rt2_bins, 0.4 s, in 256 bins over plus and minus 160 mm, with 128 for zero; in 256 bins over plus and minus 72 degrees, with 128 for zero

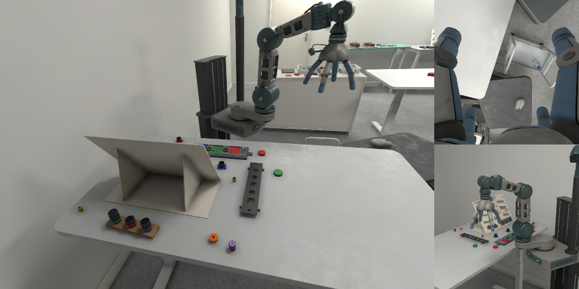R 506 -3 300, 0 0 -100, 0 100 0, 160, tips 0 -93 158, 93 0 158, 0 93 158, -93 0 158. Base. Camera 720 -992 568, -57 64 -52, 77 63 -7

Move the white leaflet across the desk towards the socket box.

0 128 128 128 128 128 128 0 128 128 128 128 128 128 128 128 128 128 128 128 131 128 125
